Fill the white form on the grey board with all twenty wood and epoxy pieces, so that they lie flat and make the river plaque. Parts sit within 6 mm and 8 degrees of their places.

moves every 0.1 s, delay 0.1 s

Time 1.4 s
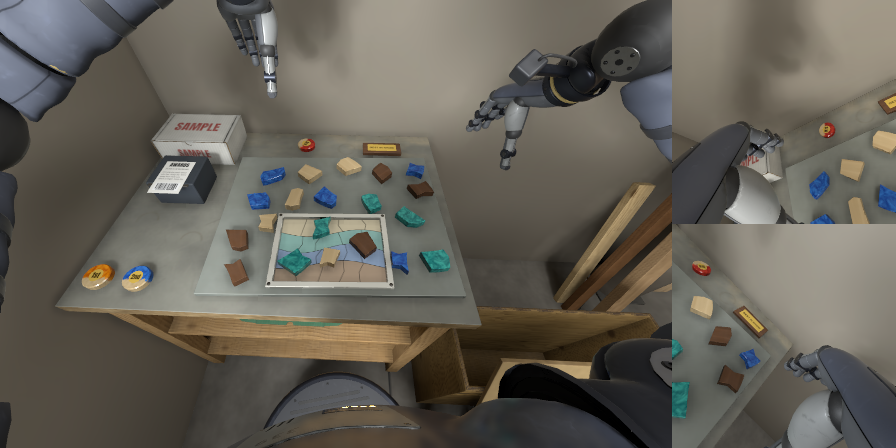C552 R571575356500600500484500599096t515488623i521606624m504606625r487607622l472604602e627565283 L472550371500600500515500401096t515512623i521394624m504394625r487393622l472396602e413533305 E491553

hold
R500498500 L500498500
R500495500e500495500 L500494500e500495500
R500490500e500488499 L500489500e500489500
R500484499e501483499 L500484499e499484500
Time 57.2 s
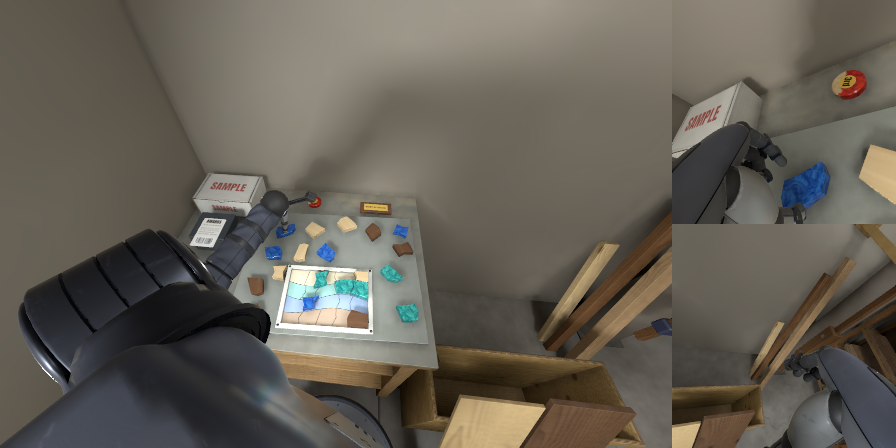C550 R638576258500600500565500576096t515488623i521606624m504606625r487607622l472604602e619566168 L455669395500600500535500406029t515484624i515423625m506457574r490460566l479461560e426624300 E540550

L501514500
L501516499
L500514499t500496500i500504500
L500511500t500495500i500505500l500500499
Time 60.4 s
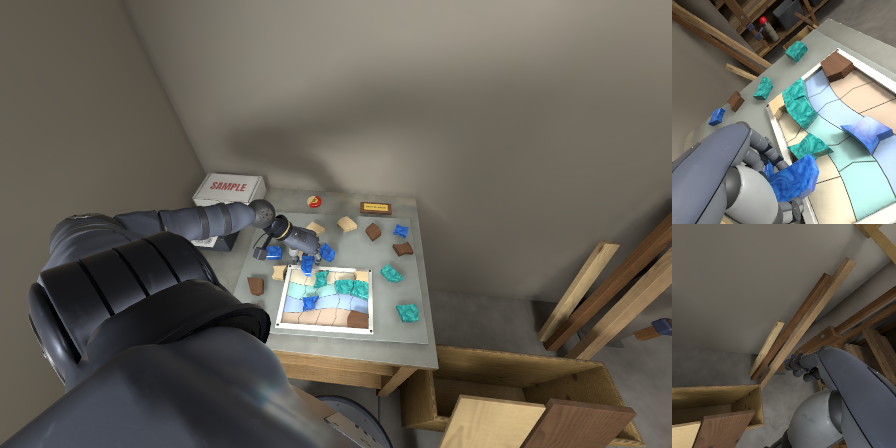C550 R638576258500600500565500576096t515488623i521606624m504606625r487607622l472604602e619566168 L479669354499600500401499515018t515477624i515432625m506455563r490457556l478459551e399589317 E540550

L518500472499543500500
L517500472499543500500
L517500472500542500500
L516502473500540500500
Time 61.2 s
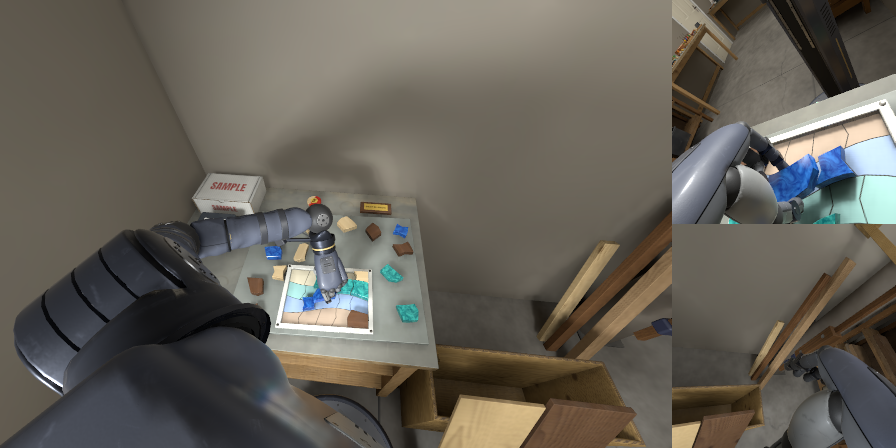C550 R638576258500600500565500576096t515488623i521606624m504606625r487607622l472604602e619566168 L493671331500600501479499598018t515477624i515432625m506455563r490457556l478459551e422605326 E540550

hold
hold
L500500500
hold
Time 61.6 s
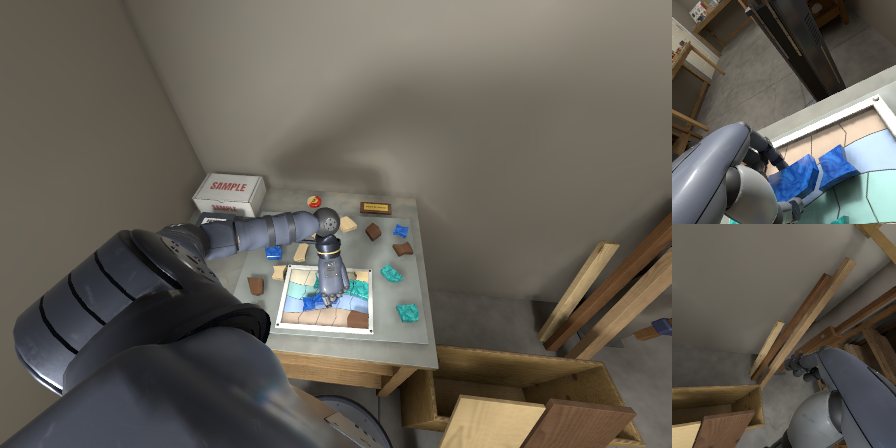C550 R638576258500600500565500576096t515488623i521606624m504606625r487607622l472604602e620566168 L493672330500600500484500599018t515477624i515432625m506455563r490457556l478459551e424606326 E540550

L500501499
L500503499
L500504499
L499504500
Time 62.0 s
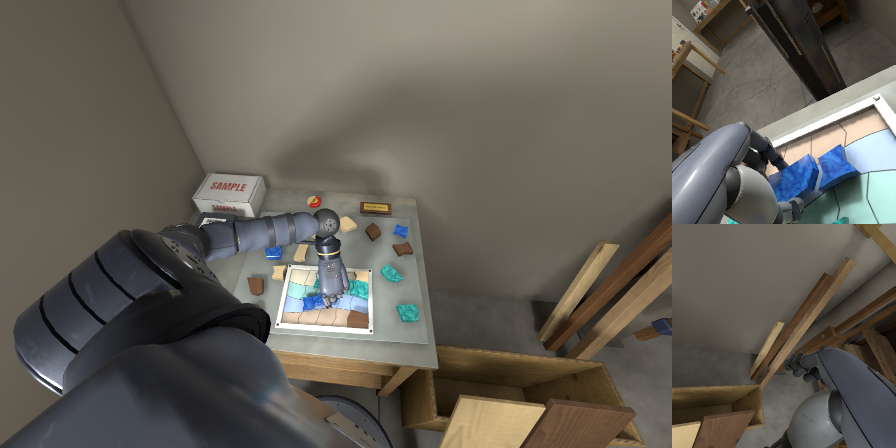C550 R638576258500600500565500576096t515488623i521606624m504606625r487607622l472604602e619566168 L493673330500600500484500599018t515477624i515432625m506455563r490457556l478459551e423606326 E540550

L499504500
L500505500500499500500
L500505500
L500505500
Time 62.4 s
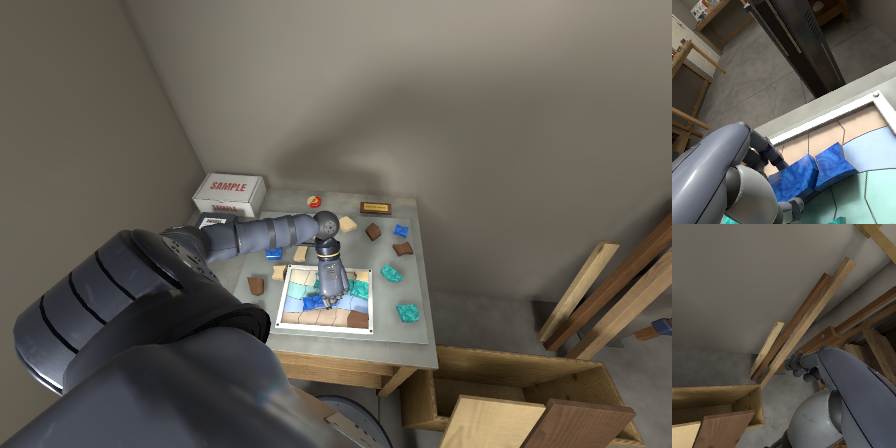C550 R638576258500600500565500576096t515488623i521606624m504606625r487607622l472604602e619566168 L493675330500600500483500598018t515477624i515432625m506455563r490457556l478459551e424607326 E540550

L500506500500501500500
L499506500
L499504500500501500500
hold
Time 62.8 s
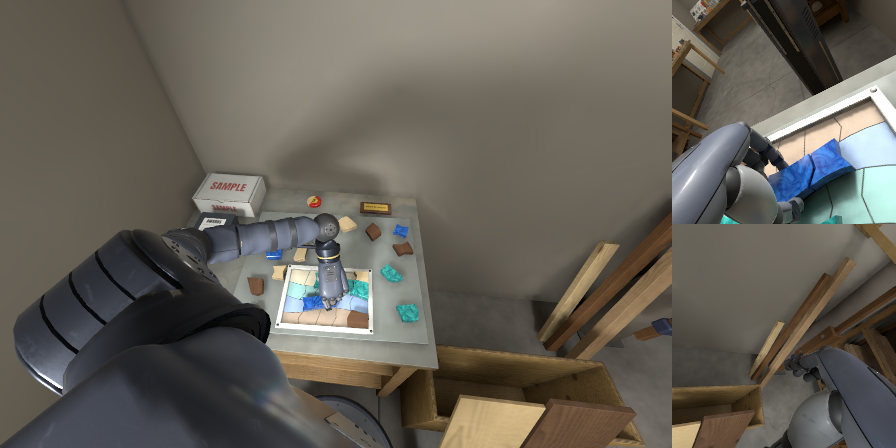C550 R638576258500600500565500576096t515488623i521606624m504606625r487607622l472604602e619566168 L493677330500600500484500599018t515477624i515432625m506455563r490457556l478459551e425607325 E540550

hold
L500500500500501500500
Lt501484496i502514496
L501500500500501500500t500495499i501505499
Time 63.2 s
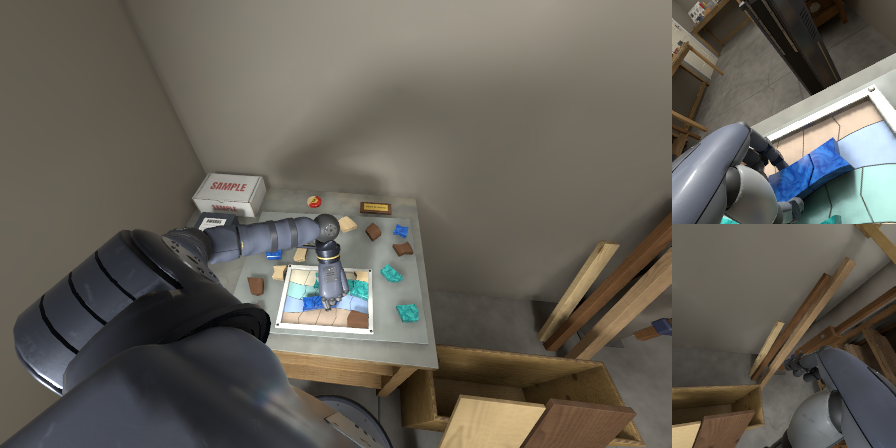C550 R638576258500600500565500576096t515488623i521606624m504606625r487607622l472604602e619566168 L493677330500600500485500599018t515477624i515432625m506455563r490457556l478459551e425607325 E540550

Lt500501500i500499500
L500500500t500502500i500498500
Lt500503500i500497500
hold
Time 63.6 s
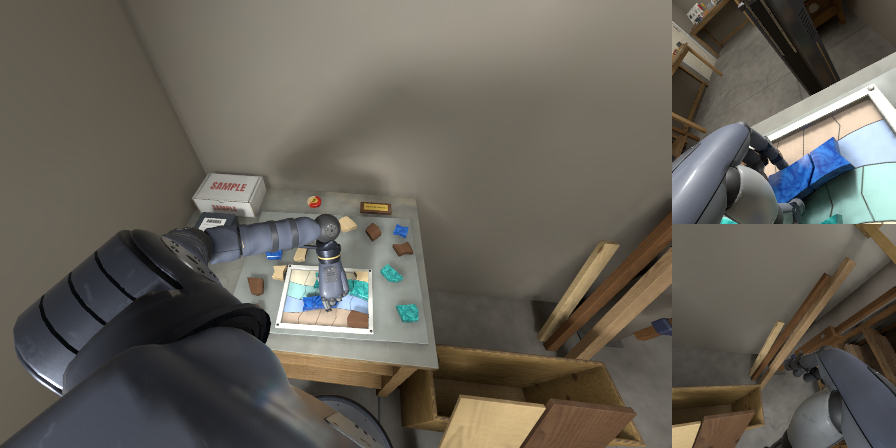C550 R638576258500600500565500576096t515488623i521606624m504606625r487607622l472604602e619566168 L493677330500600500486500599024t515481624i515428625m506455563r490457556l478459551e425608326 E540550

Li500498500m500500501
Li500498500m500501505r500501502l501502503
L500499500m500501506r500502506l500502505
L500493500m500500506r500501504
L501486501500499500500t500504500i500495500m500500506r500503504
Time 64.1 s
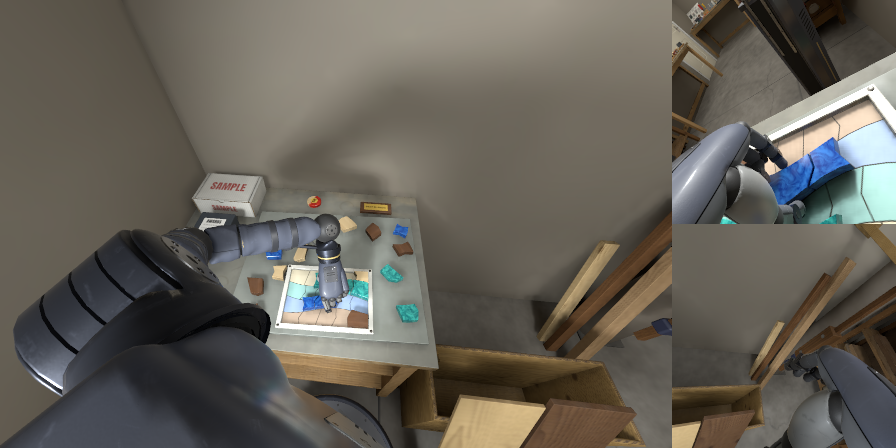C550 R638576258500600500565500576096t515488623i521606624m504606625r487607622l472604602e619566168 L493676330500600500486500599025t515481624i515426625m506456569r490459561l478461555e425607326 E540550

L505480508500494500500t500507500i500492500m500500505r500502504l501500502
L511479517500487500500
L519485531500476500500m500500502l501500502
L526493542500467500500r500499502l500500502
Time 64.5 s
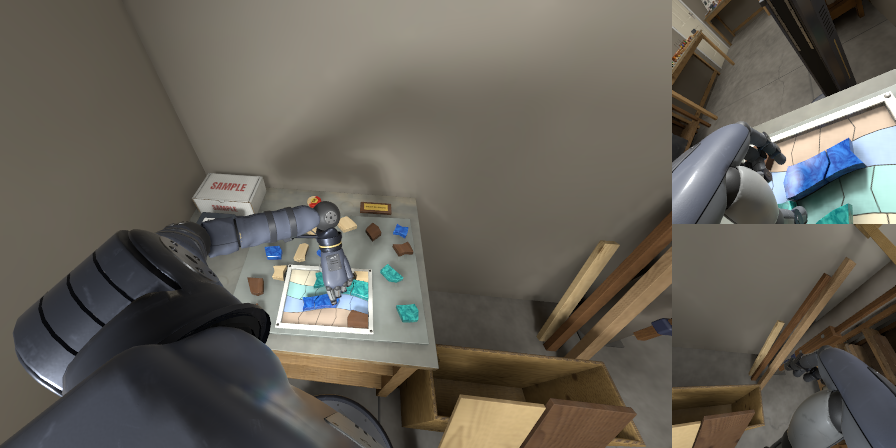C550 R638576258500600500565500576096t515488623i521606624m504606625r487607622l472604602e619566168 L497669335500600500472500596034t515487624i515419625m506456573r490461564l479461557e424605327 E540550

L531497549500461500500
L533499552501459500500
L533500554501458500500
L534500554501457499500l501500501
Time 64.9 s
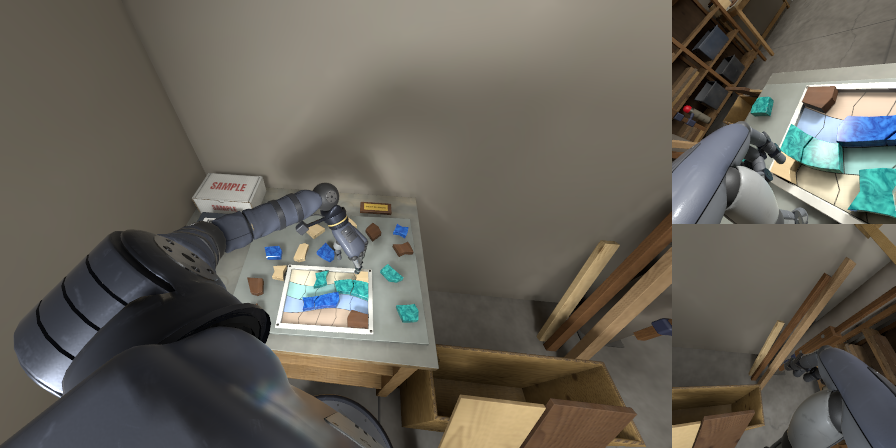C550 R638576258500600500565500576096t515488623i521606624m504606625r487607622l472604602e619566168 L510668356499600499424500564035t515488624i515419625m506456574r490460566l478461559e431608329 E540550

L534500554501457499500
L533500553501458500500
L532501551501459500500
L530503547502463500500
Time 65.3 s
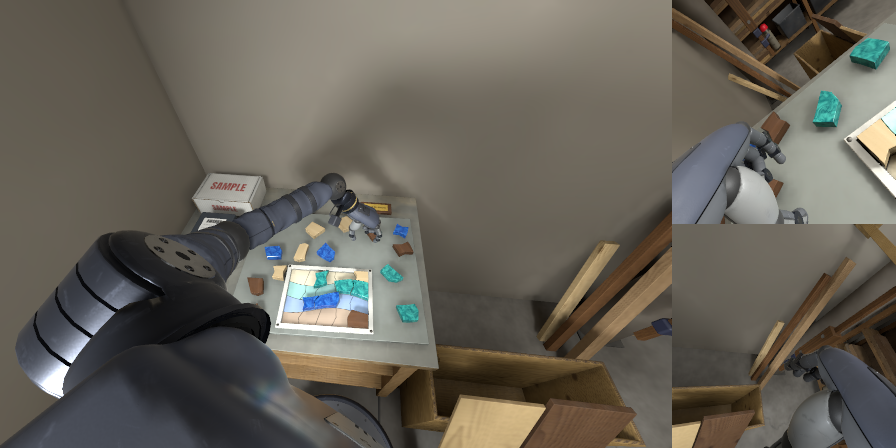C550 R638576258500600500565500576096t515488623i521606624m504606625r487607622l472604602e619566168 L526668382500600499400500499036t515488624i515419625m506456574r490460566l479461560e446610331 E540550

L523504536502472500500
L515503523501481500500
L507502511501490500500
hold
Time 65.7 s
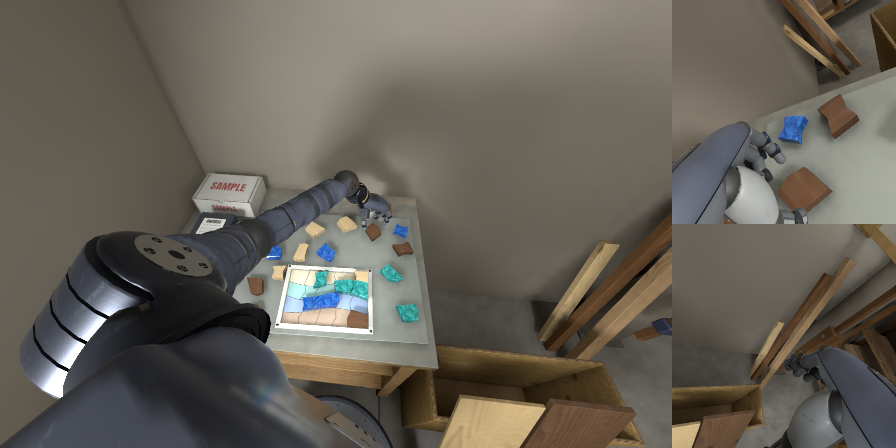C550 R638576258500600500565500576096t515488623i521606624m504606625r487607622l472604602e619566168 L533669393500600499405500469036t515488624i515419625m506456574r490460566l479461560e455610333 E540550

hold
hold
L500501500
hold
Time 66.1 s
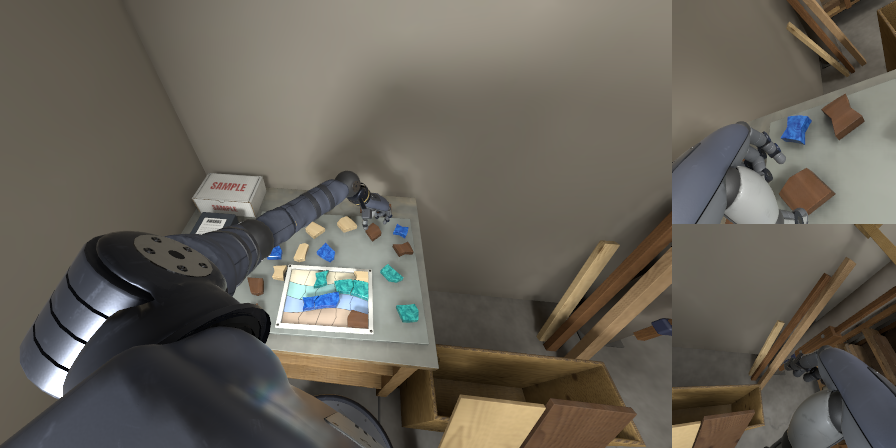C550 R638576258500600500565500576096t515488623i521606624m504606625r487607622l472604602e619566168 L533669393500600500405500468036t515488624i515419625m506456574r490460566l479461560e455611333 E540550

L500504500
L498510500500499500500
L498515499
L499516499500499500500
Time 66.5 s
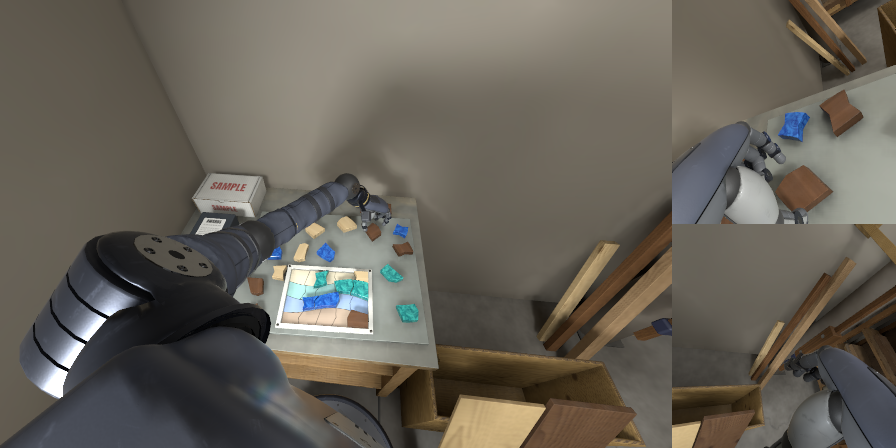C550 R638576258500600500565500576096t515488623i521606624m504606625r487607622l472604602e619566168 L533673393500600500405500468036t515488624i515419625m506456574r490460566l479461560e456611332 E540550

L500513500t500497500i500503500
L500509500t500491500i501509500m500500498r500500499l500500499
L500504500t500495500i500505500m499500500r500500501l500501500
Lt500496500i500505500r500500501l500501500
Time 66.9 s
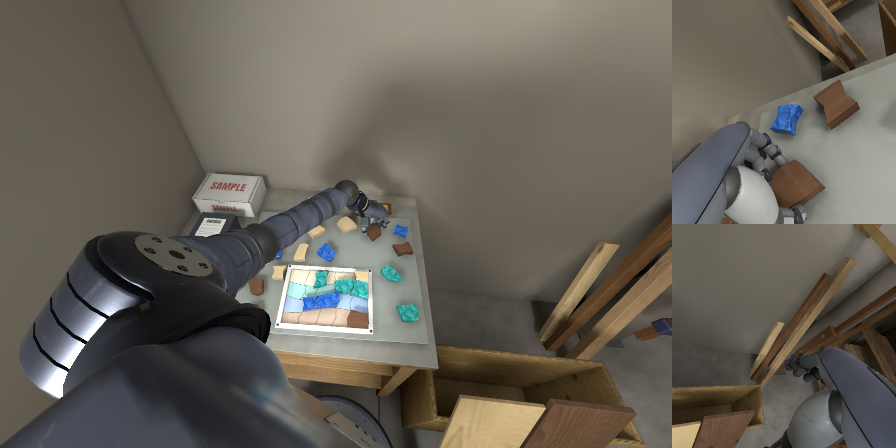C550 R638576258500600500565500576096t515488623i521606624m504606625r487607622l472604602e619566168 L533677393500600500406500467027t515483624i515424625m506456573r490460566l479461559e457612331 E540550

Li500503500m500500501r500500501
Lt501490499i501511499m501500498r500500497l500499498
Lt501483497i502518496m501500497l501500497
Lt501481496i502519495m500500497r500500497l501499497
L500496500t501479495i502521495m500500497r500500497l501499497
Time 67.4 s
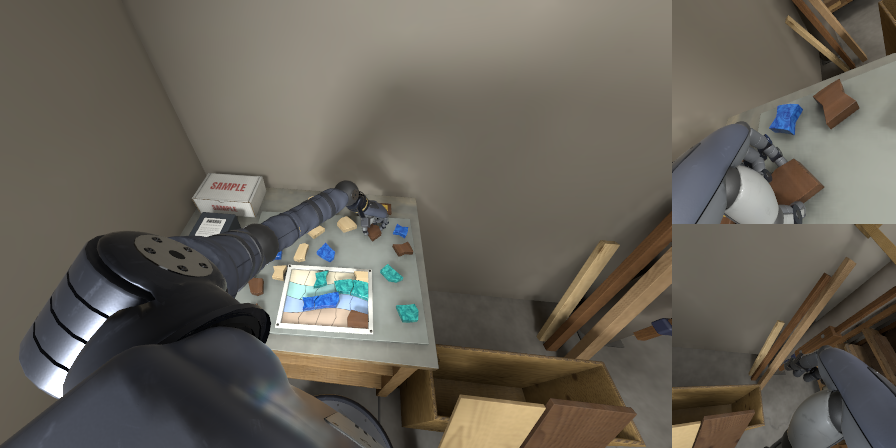C550 R638576258500600500565500576096t515488623i521606624m504606625r487607622l472604602e619566168 L533677393500600500406500467025t515481624i515427625m507457572r490460564l479461557e457612331 E540550

L500489500m500500497r500500497
L497484496500501500500m500500497r500500497l500500498
L493482489500503500500m500500497r500500497l500500498
L487486476500507500500
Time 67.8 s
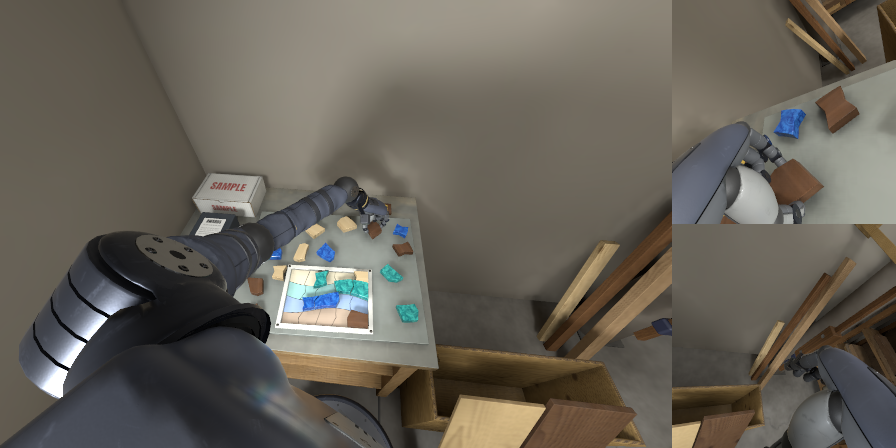C550 R638576258500600500565500576096t515488623i521606624m504606625r487607622l472604602e619566168 L532671391500600500405500469024t515481624i514426625m507456567r490460560l479460554e452612331 E540550

L480492463500511500500m500500497r500499497l500499498
L475497454500514500500
L473498449500515500500
L472500447499515500500t501480496m500499498r499499499l500499499
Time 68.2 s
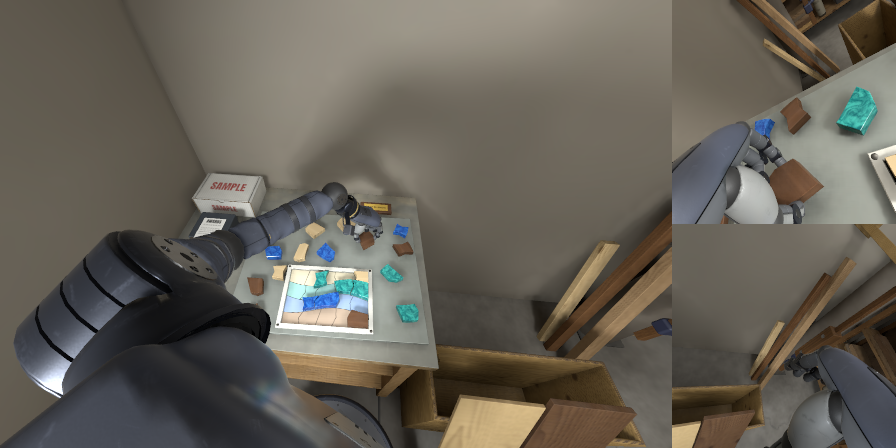C550 R638576258500600500565500576096t515488623i521606624m504606625r487607622l472604602e619566168 L523669376500600501401500485024t515481624i514426625m507456565r490459557l479459552e439613327 E540550

L472500446499516500500
L472500446499516500500
L472501447499516500500i504521495r500499499
L472501447499516500500
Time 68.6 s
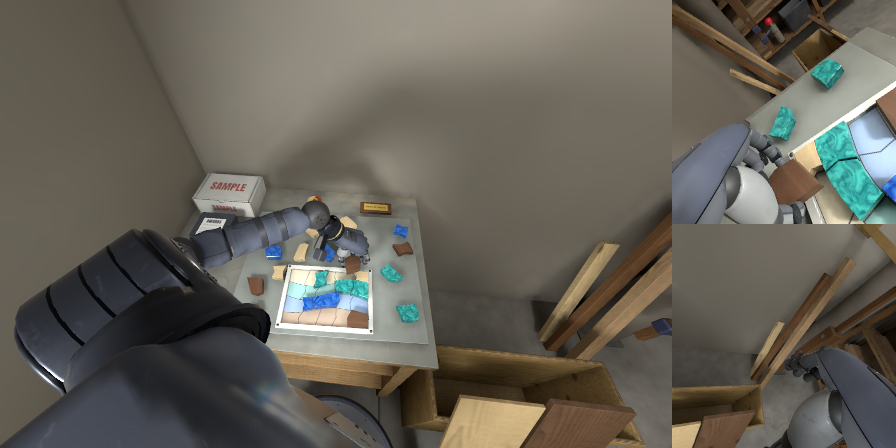C550 R638576258500600500565500576096t515488623i521606624m504606625r487607622l472604602e619566168 L509669350500600501401500511025t515481624i515427625m507455563r490458557l478458551e417607319 E540550

L472501447499516500500
L473501448499515500500
L474503451499514500500
L478505460500512500500
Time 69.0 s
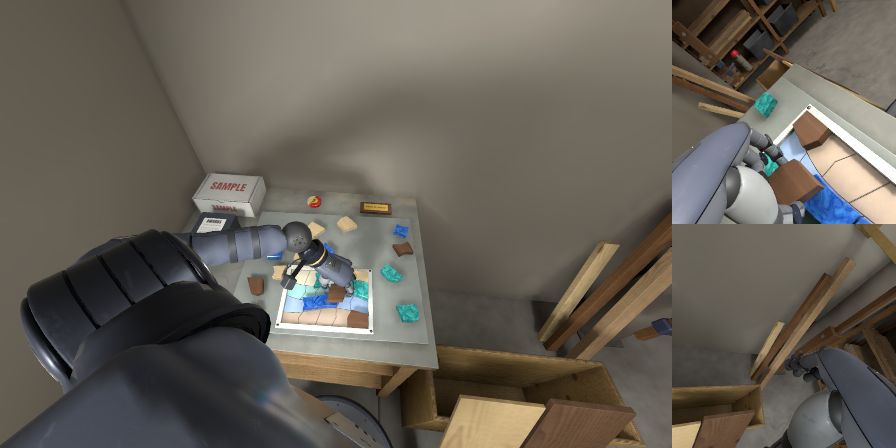C550 R638576258500600500565500576096t515488623i521606624m504606625r487607622l472604602e619566168 L499669330500600500405500531025t514481624i516427625m507455563r490458556l478458551e406601315 E540550

L484507472500509500500
L491506484499505500500
L497503493
hold
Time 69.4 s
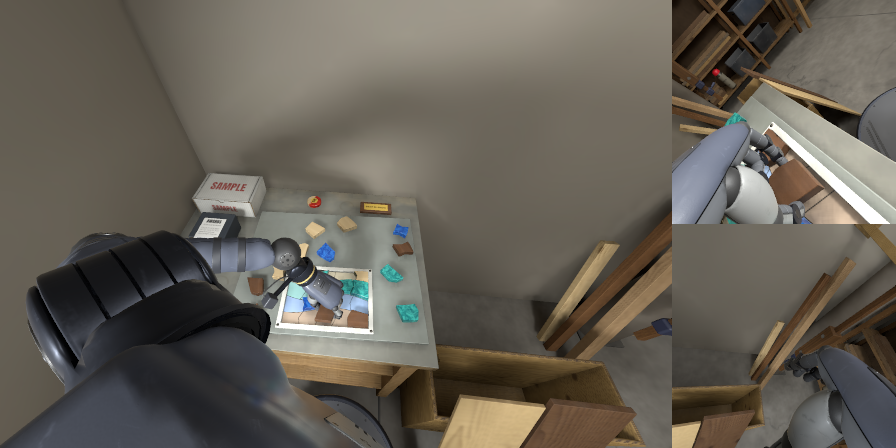C550 R638576258500600500565500576096t515488623i521606624m504606625r487607622l472604602e619566168 L493672319500600500409500541025t514481624i516427625m507455563r490458556l478458551e401596313 E540550

hold
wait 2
L500502500
L500503500t503480496r500499500
L500504500
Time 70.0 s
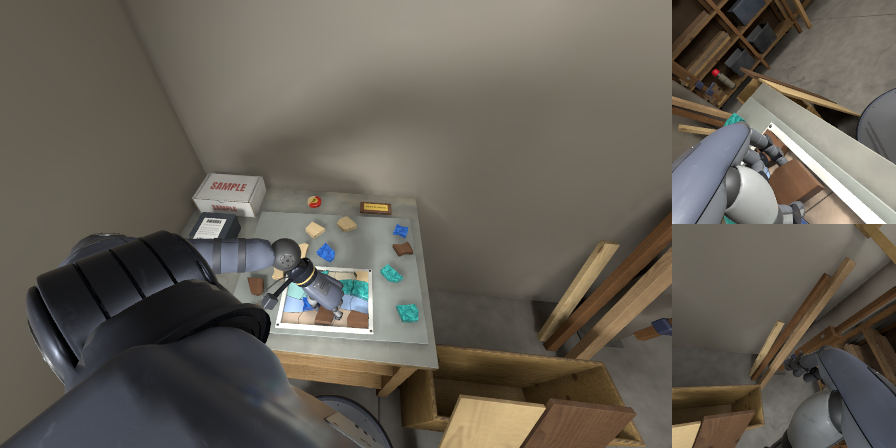C550 R638576258500600500565500576096t515488623i521606624m504606625r487607622l472604602e619566168 L493672319500600500409500541025t514481624i516427625m507455563r490458556l478458551e401596313 E540550

L500504500
L500505500500499500500
L500505500
L499505500
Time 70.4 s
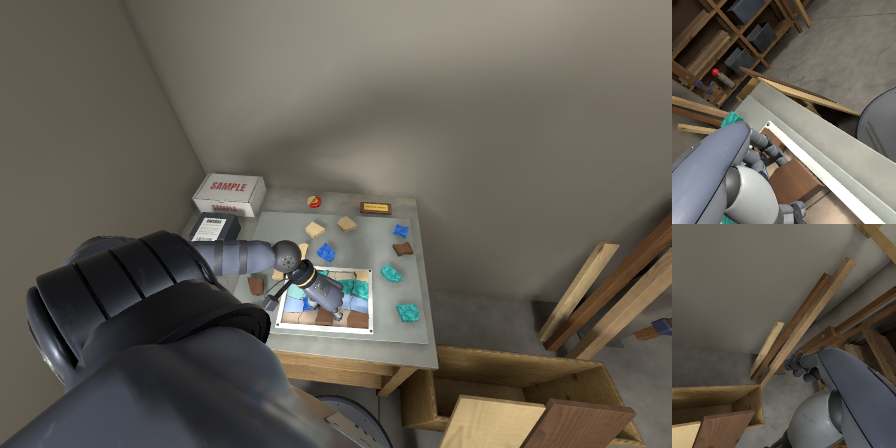C550 R638576258500600500565500576096t515488623i521606624m504606625r487607622l472604602e619566168 L493674319500600500408500540025t516481624i516427625m507455563r490457556l478458551e401598312 E540550

L500506501
L500506500500499500500
L500505500
L500503500
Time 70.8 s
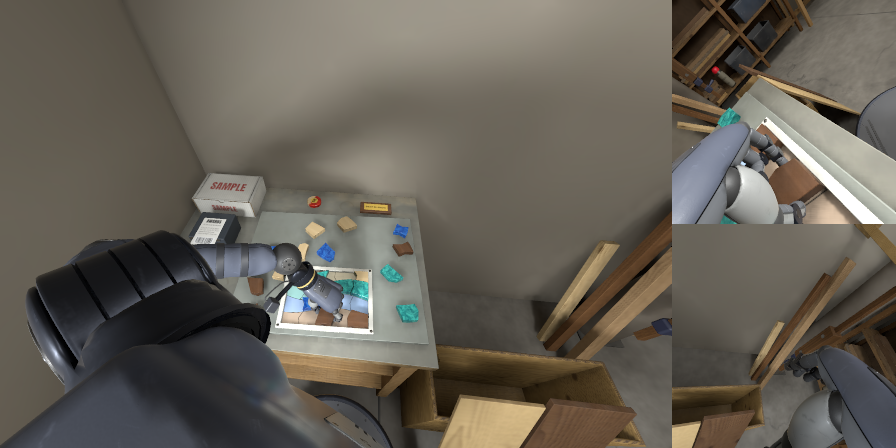C550 R638576258500600500565500576096t515488623i521606624m504606625r487607622l472604602e619566168 L493677319500600500408500539025t516481624i516427625m507455563r490457556l478458551e402599311 E540550

L500501500
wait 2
Lt501488498i501511498
Lt500499500i500501500
Lt500501500i500499500
Lt500503500i500498500
Lt500503500i500497500
Lt500503500
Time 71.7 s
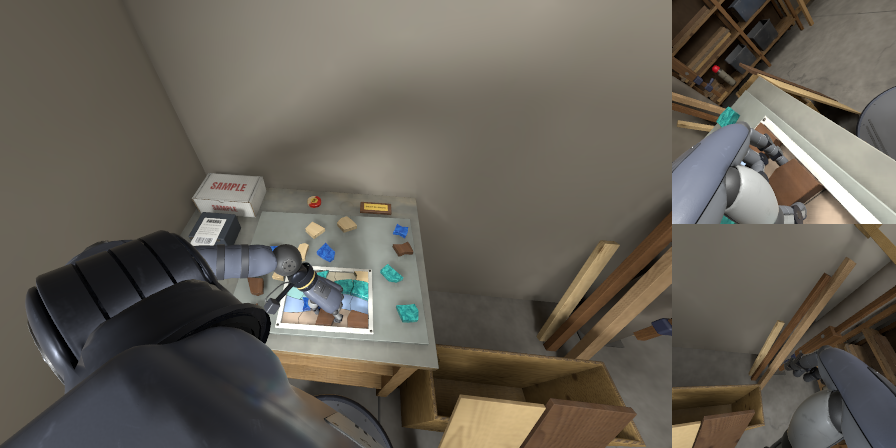C550 R638576258500600500565500576096t515488623i521606624m504606625r487607622l472604602e619566168 L493677319500600500408500539029t516484624i516424626m507455563r490457556l478458551e402599311 E540550

Li500498500m500501502r500501502l500501501
Lt500501500m500501506r500502503
L500497500m500502507r500503504l501502505
L500490500i499499500m500500506r500501506l501501504
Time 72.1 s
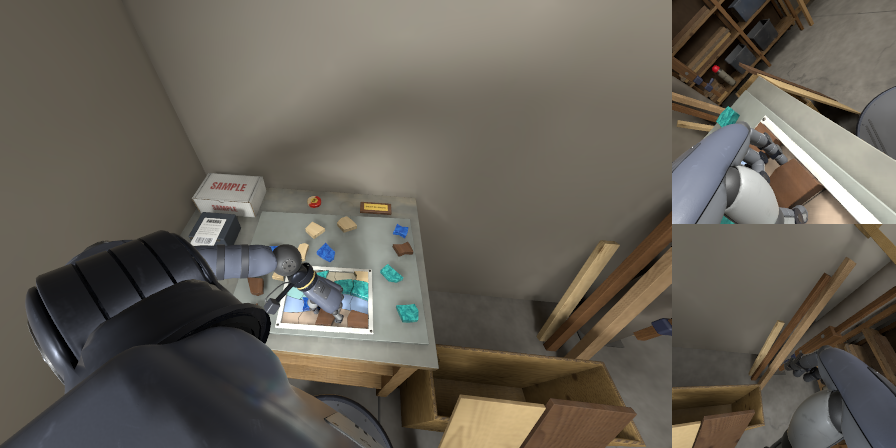C550 R638576258500600500565500576096t515488623i521606624m504606625r487607622l472604602e619566168 L493677319500600500408500539032t515486624i516422626m507457567r490459559l478459552e402599311 E540550

L500483504500497500500i499498500m500499505
L500479511500492500500r500500504l500500502
L499481522500485500500m500500502
L499488535500477500500m500500501r500500502l500500502
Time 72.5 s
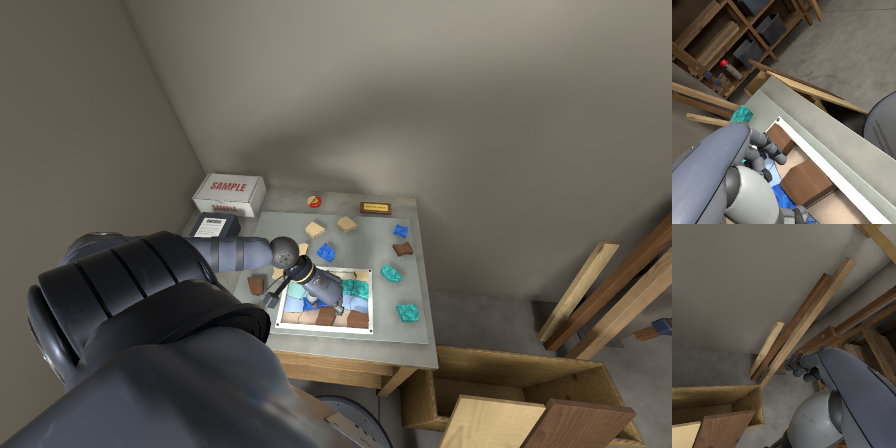C550 R638576258500600500565500576096t515488623i521606624m504606625r487607622l472604602e619566168 L493669324500600500404500528033t515486624i515420626m507456573r490460565l478461557e399594313 E540550

L499494546500470500500l500500502
L499498552500467500500
L498500554501465500500
L499500555501464500500
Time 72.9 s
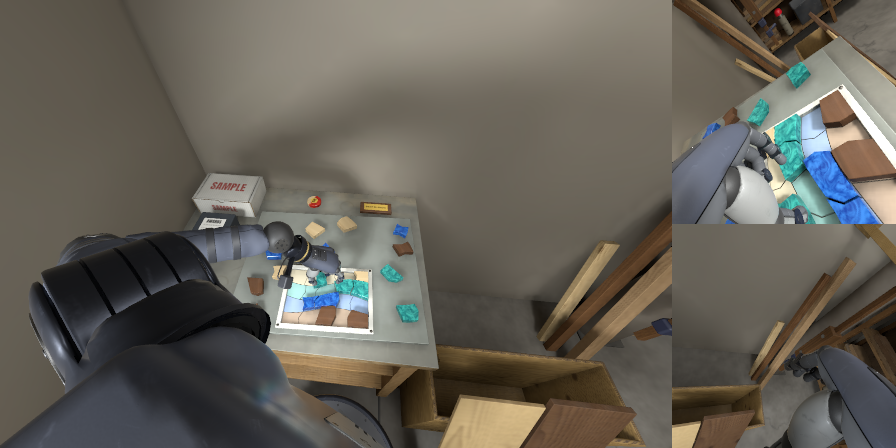C550 R638576258500600500565500576096t515488623i521606624m504606625r487607622l472604602e619566168 L492668345500600500402500480033t515486624i515420626m507456574r490460566l478461559e400597310 E540550

L499501553500465500500
L499502550500467501500
L499503543501472501500
L499504531501479501500
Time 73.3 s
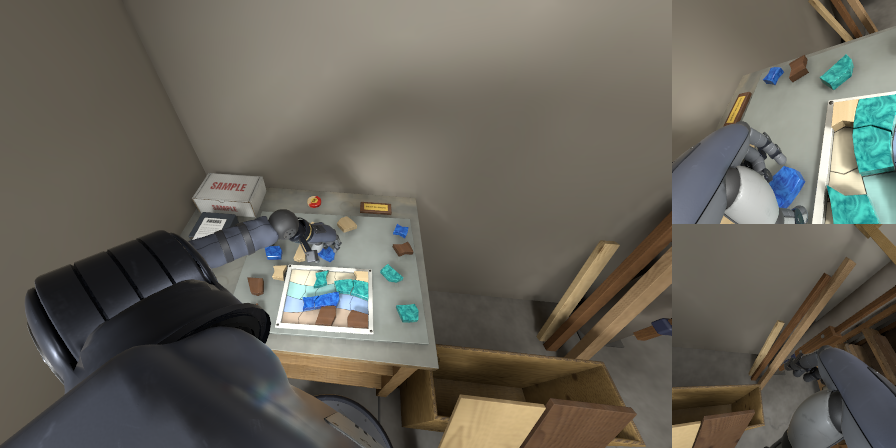C550 R638576258500600500565500576096t515488623i521606624m504606625r487607622l472604602e619566168 L492668365500600499419500441033t515486624i515420626m507456574r490460566l478461559e406607307 E540550

L499503518501487500500
L500502507
hold
hold
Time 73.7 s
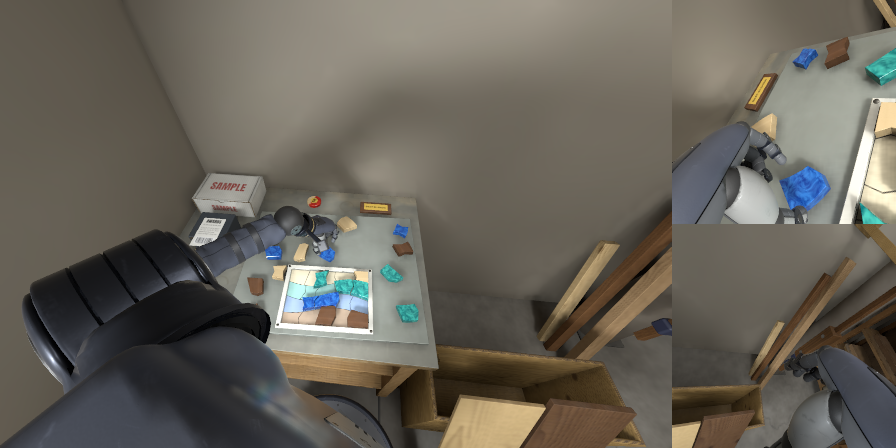C550 R638576258500600500565500576096t515488623i521606624m504606625r487607622l472604602e619566168 L492669372500600500430500429033t515486624i515420626m507456574r490460566l478461559e412613305 E540550

hold
L500507500
L500514500500501501500
L500516499
L500514500t499497500i500504500
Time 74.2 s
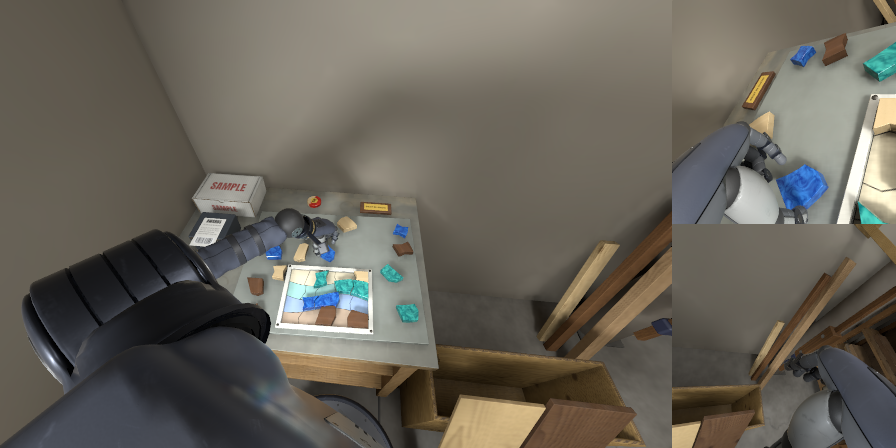C550 R638576258500600500565500576096t515488623i521606624m504606625r487607622l472604602e619566168 L492673371499600500429500429033t515486624i515420626m507456574r490460566l478461559e413614305 E540550

L500511500t500494500i501506500
L500507500t500497500i500503500
L500503500t500493499i500507499r500500499
Lt500501500i500499500r500501500
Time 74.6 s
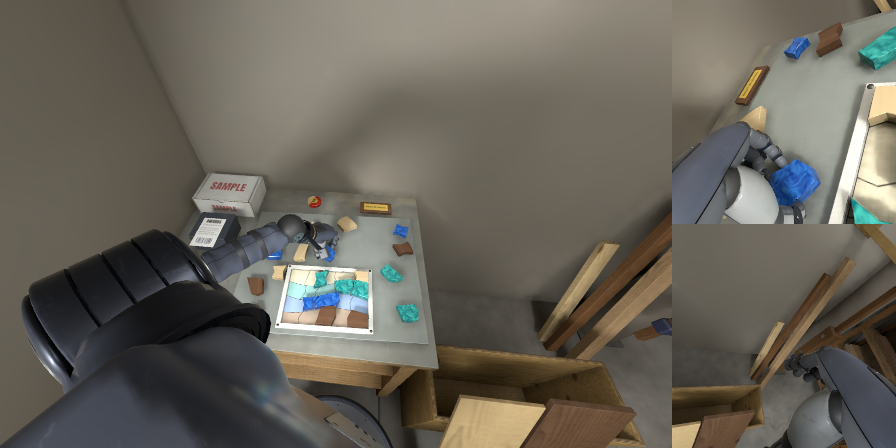C550 R638576258500600500565500576096t515488623i521606624m504606625r487607622l472604602e619566168 L492677372499600500429500429026t515482624i515425626m507456574r490460566l478461559e414615304 E540550

Li500498500r500500501
Lt500494499i500507499r500500499
Lt501485497i501515497m500500497r500500497l501500498
Lt501480495i502520495r500500497
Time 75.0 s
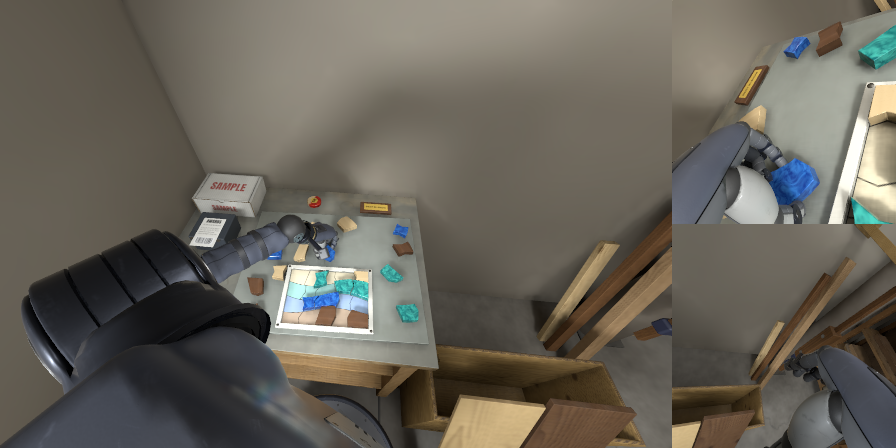C550 R638576258500600500565500576096t515488623i521606624m504606625r487607622l472604602e619566168 L492677372499600500429500429023t515480624i515427625m507456574r490460565l478461559e414615304 E540550

Lt501481496m500500497r500500497l501499497
L500496499i503519495m500500497r500500497
L500489499m500500497r500500497l500500498e498499499
L498484497500499500500t502481496m500500497r500500497l500500498e495498496
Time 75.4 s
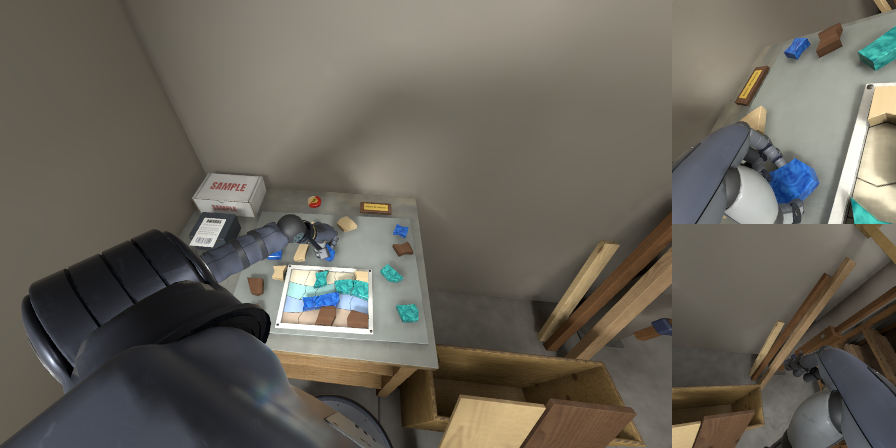C550 R638576258500600500565500576096t515488623i521606624m504606625r487607622l472604602e619566168 L492675371499600500429500429022t515479624i516428625m507456569r490460561l479460555e414615304 E540550

L495482490500496499500m500500497l500500498
L490486480500492500500m500500497r500499497l500499498
L484492469500488500500
L480496461500485500500m500500497l500499498
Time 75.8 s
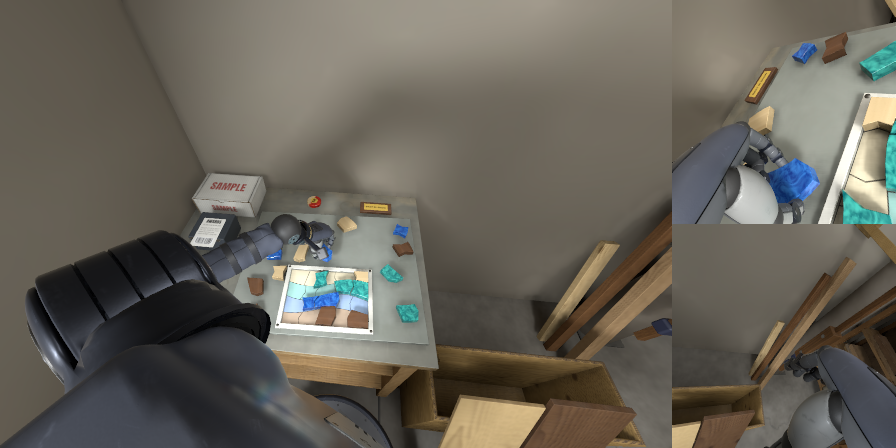C550 R638576257500600500565500576096t515488623i521606624m504606625r487607622l472604602e619566168 L489670365500600500436500424021t515479624i516428625m507456565r490459558l479459553e411615299 E540550

L477498457500483500500m500499498r500499499
L477500455500482500500
L477501455500482501500
L477501457500483501500r499499499
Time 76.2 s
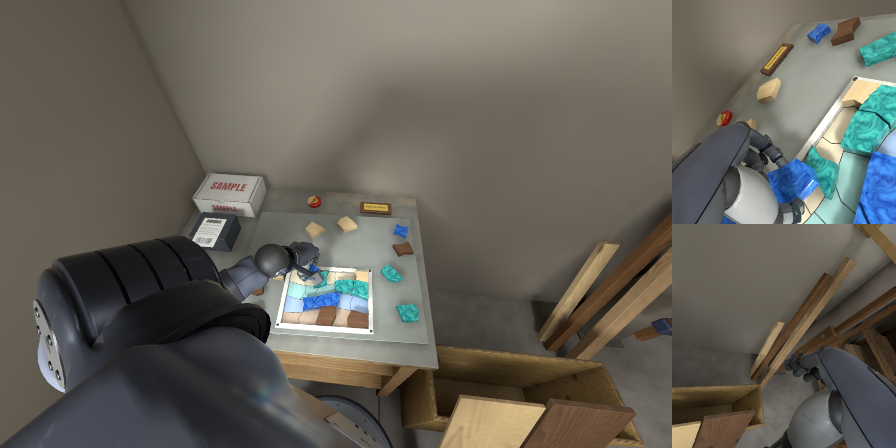C550 R638576258500600500565500576096t515488623i521606624m504606625r487607622l472604602e619566168 L477669344500600500460500408022t515479624i516428625m507455563r490458557l478458551e407617268 E540550

L478503459500484500500
L482505465499486500500
L488506476499490501500e507493466
L493506487500494501500e501494485
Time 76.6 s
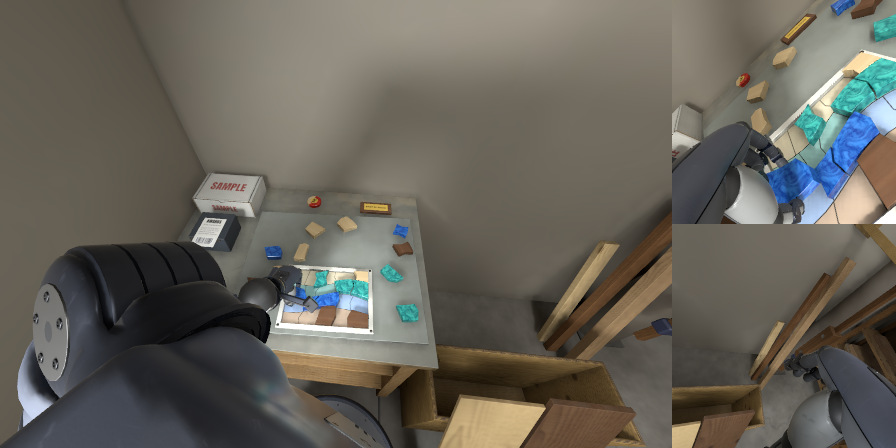C550 R638576258500600500565500576096t515488623i521606624m504606625r487607622l472604602e619566169 L469671330500600500480500402022t515479624i516428625m507455563r490458556l478458551e410614247 E540550

L497504495500498500500
hold
hold
hold
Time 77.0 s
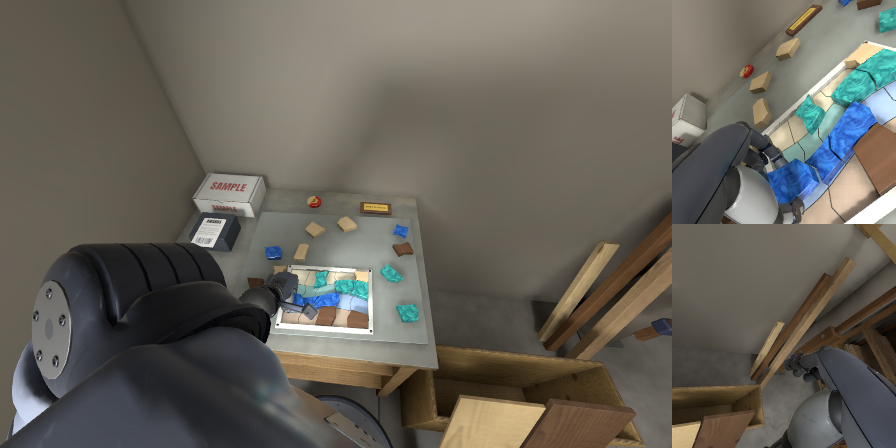C550 R638576258500600500565500576096t515488623i521606624m504606625r487607622l472604602e619566168 L469672328500600500482500402022t515479624i516428625m507455563r490458556l478458551e410613245 E540550

hold
L500502500500499500500
L500504500
L500504500
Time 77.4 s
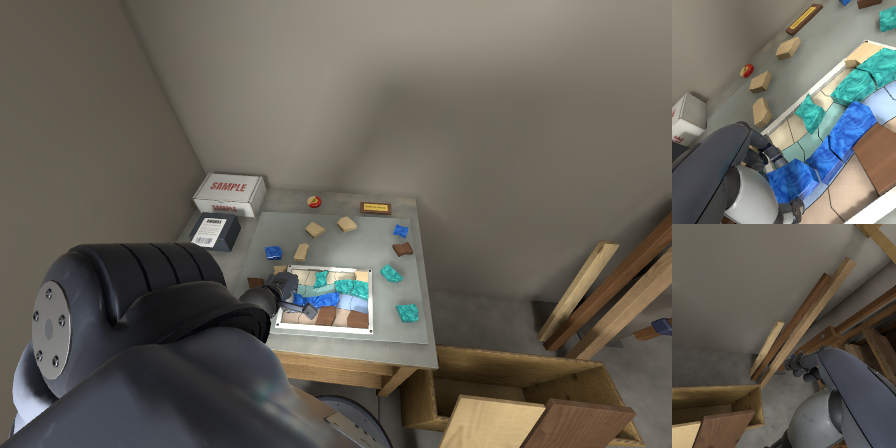C550 R638576258500600500565500576096t515488623i521606624m504606625r487607622l472604602e619566168 L469673328500600500483500402022t515479624i516428625m507455563r490458556l478458551e410613245 E540550

L500504500
L500505500
L501505500500499500500
L501505500
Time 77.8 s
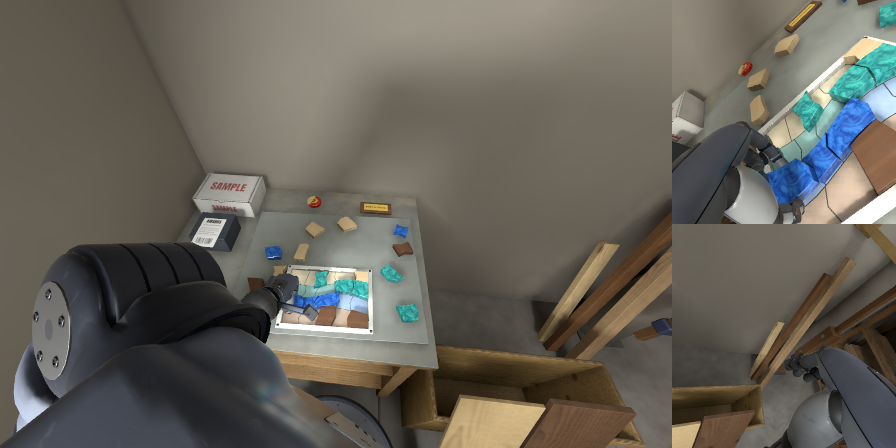C550 R638576258500600500565500576096t515488623i521606624m504606625r487607622l472604602e619566168 L469675328500600500483500401022t515479624i516428625m507455563r490458556l478458551e411613245 E540550

L500506500
L499506500e498500503
L499505499e496499504
L499503499e497499503
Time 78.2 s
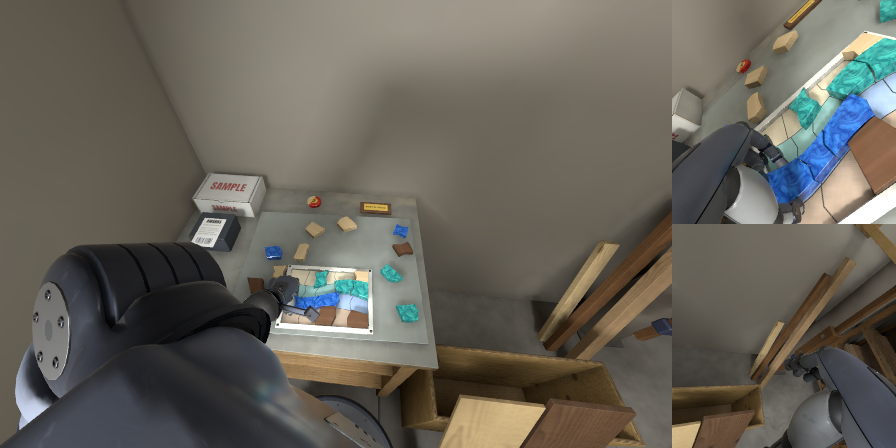C550 R638576258500600500565500576096t515488623i521606624m504606625r487607622l472604602e619566168 L469677328500600500484500401022t515479624i516428625m507455563r490458556l478458551e411614245 E540550

L500501500e499500501
Le500500501
hold
hold
L500500500500499500500t503481496r500499499
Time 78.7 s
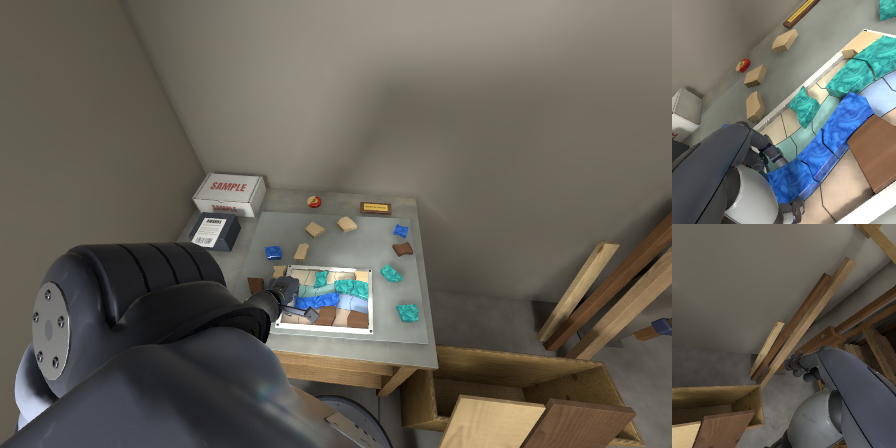C550 R638576258500600500565500576096t515488623i521606624m504606625r487607622l472604602e619566168 L469677328500600500484500401022t515479624i516428625m507455563r490458556l478458551e410614246 E540550

L499500500500498500500t503484496i501516496
Lt501493499i500507499r500499500
Lt499500500i500499500r500501500
Lt499502500i501498500
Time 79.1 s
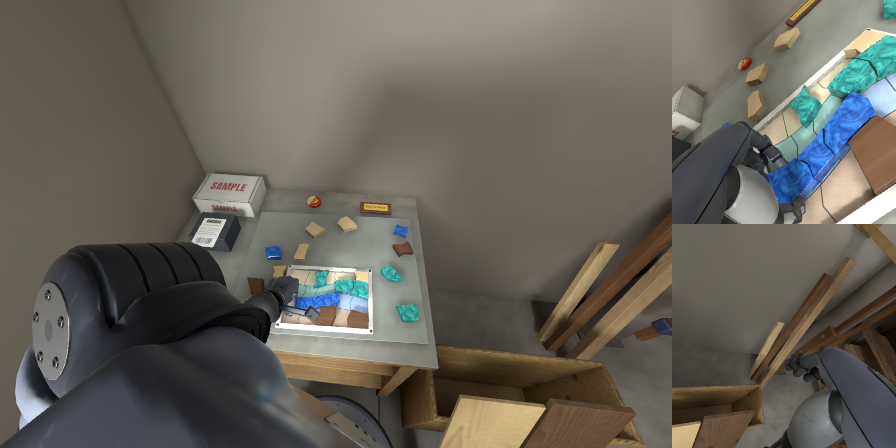C550 R638576258500600500565500576096t515488623i521606624m504606625r487607622l472604602e619566168 L469677328500600500485500401023t516479624i515428625m507455563r490457556l478458551e411614245 E540550

L500501500t499503500i501497500
hold
L500500500i500499500
L500494500t500501500m500501505r500502503l501502502
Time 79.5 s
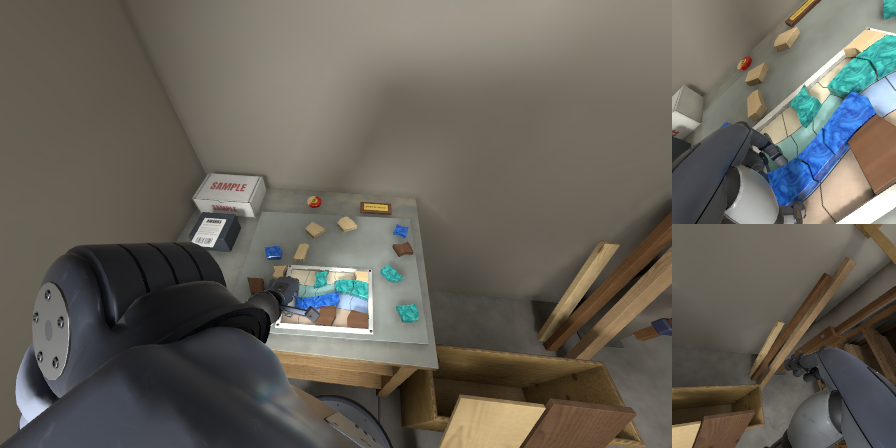C550 R638576258500600500565500576096t515488623i521606624m504606625r487607622l472604602e619566168 L469678328500600500485500401027t515482624i516424625m507455563r490458556l478458551e411614245 E540550

L500486500t500503500i499498500m500502507r500501506l501502505
L498481504500495500500t500509500i499490500m500501507r500501505l500501504e496499505
L495479510500488500500t500509500m500500506l500501503e499504510
L491483519500478500500r500500502l500500502e509513515
